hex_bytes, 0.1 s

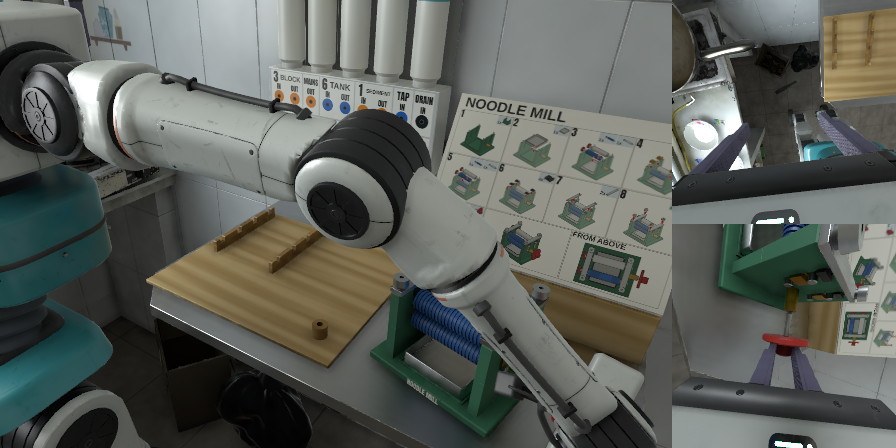R 342 508 448, 41 63 66, 46 -77 45, 27. L -523 172 958, 0 100 0, 87 0 -49, 128. Base. Camera 578, 1 47 88, 100 -2 0

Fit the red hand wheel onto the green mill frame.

81B802808800800800FFB800800800800800800000800800800
